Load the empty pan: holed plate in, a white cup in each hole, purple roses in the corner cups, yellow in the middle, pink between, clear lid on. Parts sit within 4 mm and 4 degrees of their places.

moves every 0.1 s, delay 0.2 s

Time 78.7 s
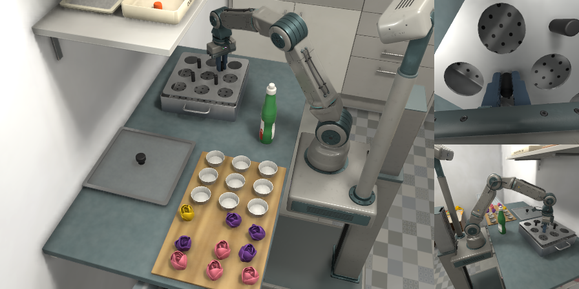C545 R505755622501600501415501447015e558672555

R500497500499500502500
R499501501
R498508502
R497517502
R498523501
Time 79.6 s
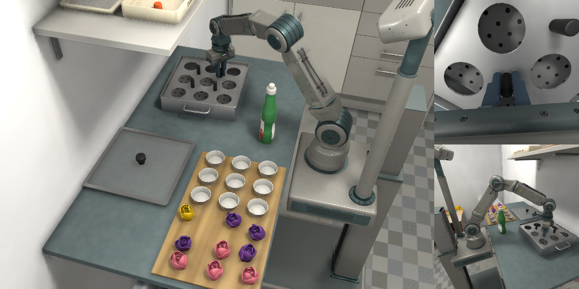C545 R504766623500600500415500447015e555674557

R499513500
R500506500
R501503500500500500519
hold
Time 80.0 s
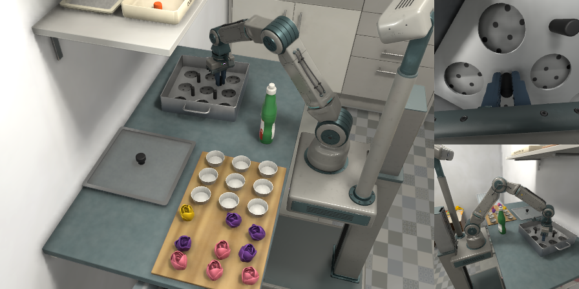C545 R504775622500600500415500447015e552677559

hold
hold
R500492499
R500476499
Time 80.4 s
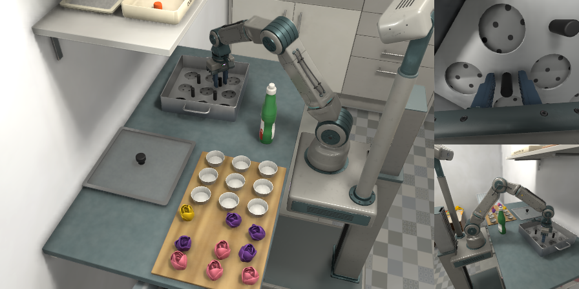C545 R504776623500600500415500447034e552677559

R500460499e509491491
R501451499
R496456489
R490470472
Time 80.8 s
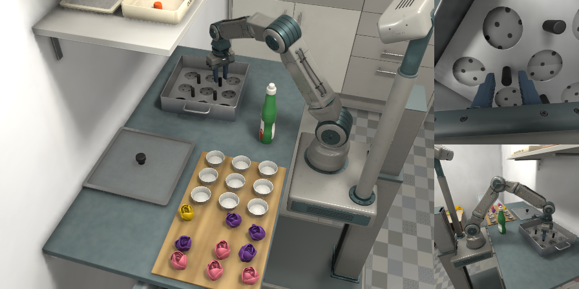C545 R505767622500600500415500447034e555675557

R484485456499500500540
R481495449499500500540
R483499449500500500529
R485500448
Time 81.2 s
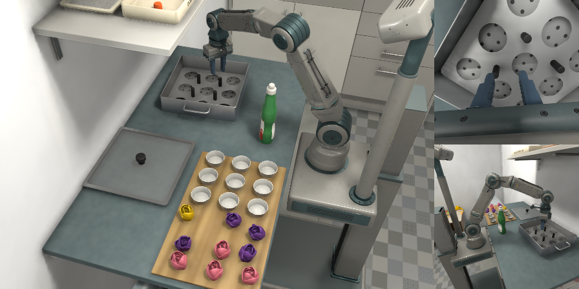C545 R501753612500600500415500447049e559670550

R488500446
R491500446
R494500446
R498500446
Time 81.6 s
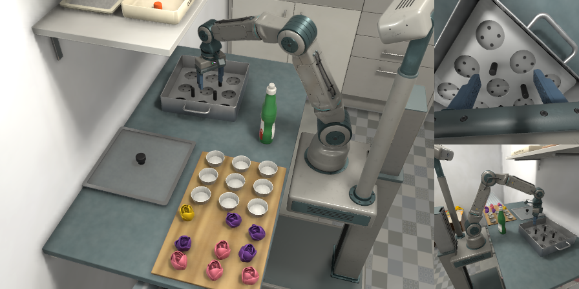C545 R494753589500600500415500447078e563666541

R503500445499500500500
R507500446
R511500447
R516500448
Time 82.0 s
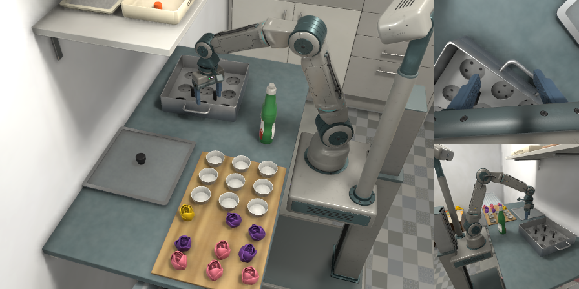C545 R494753566500600500415500447078e570663534

R520500449
R524500452
R528500454
R532500456
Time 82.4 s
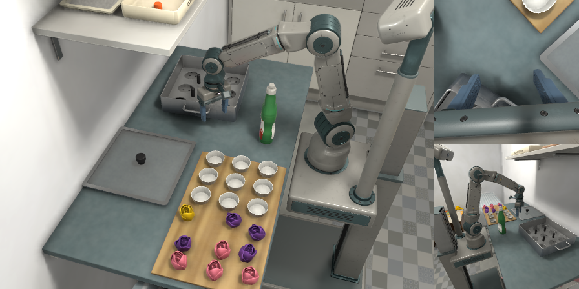C545 R500753544500600500415500447078e581660530

R535501458
R538502461
R540505463
R541510466
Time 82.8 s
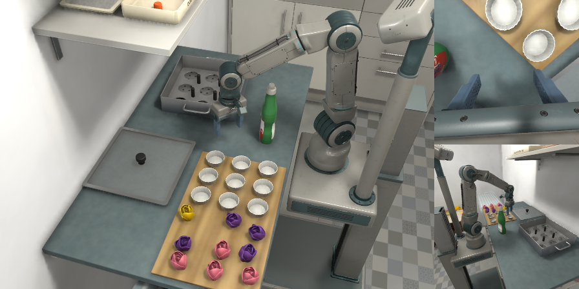C545 R514753525500600500415500447078e594657531

R541516469
R542519471
R540519474
R535517478499500500500
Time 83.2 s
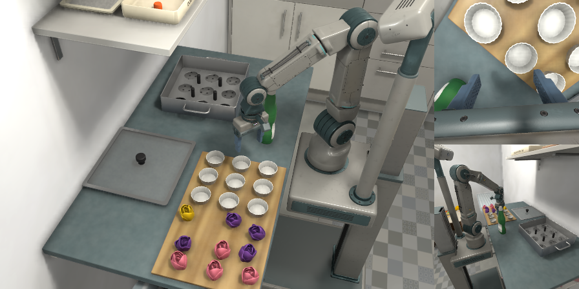C545 R531757510500600501415500447078e606657534

R524512485e506501506
R511506493
hold
hold
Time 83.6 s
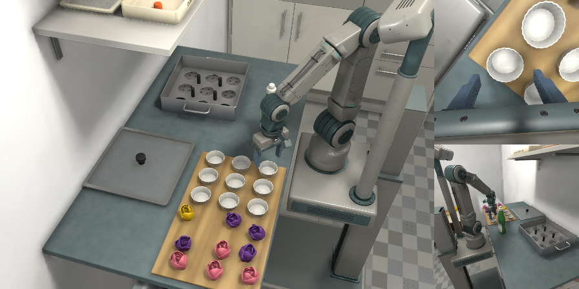C545 R546764501499600500415499447078e611657537

hold
hold
hold
R499499499
hold
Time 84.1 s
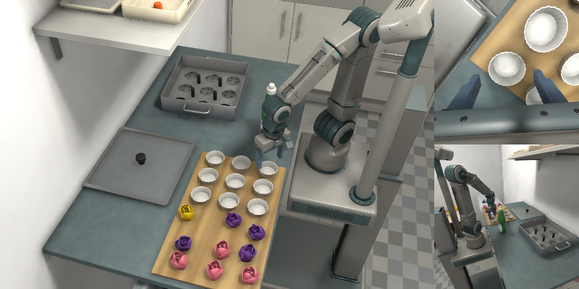C545 R546765501500600500415500447078e611657537

hold
hold
R500511501
R500521501
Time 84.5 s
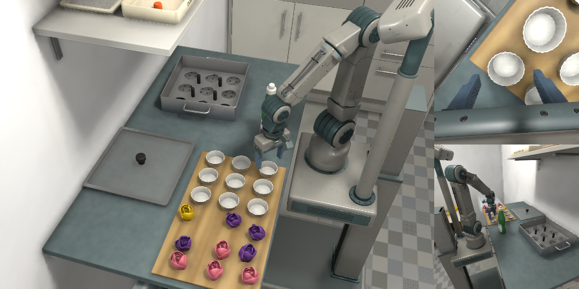C545 R546764500500600500415500447078e611657537

R500523500
R500518500
R500511500
R500507500
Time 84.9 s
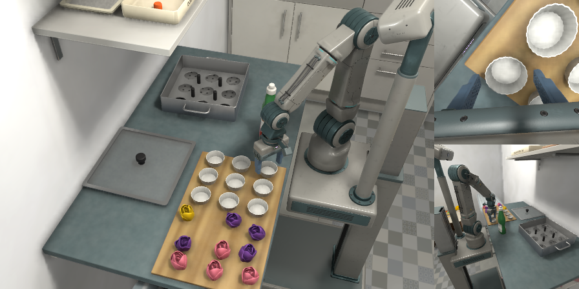C545 R546772500500600500415500447078e606657534

hold
hold
hold
R500500501500500500496
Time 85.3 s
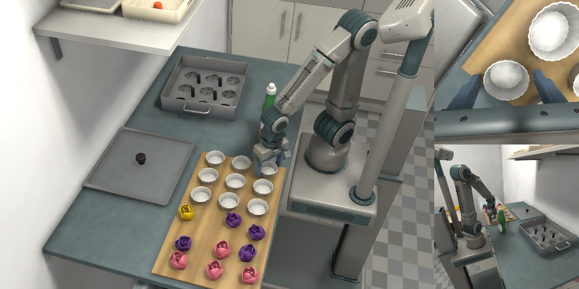C545 R546775500500600500415500447078e604657532

hold
R500500500500500500496
hold
R500500500500499500496
hold
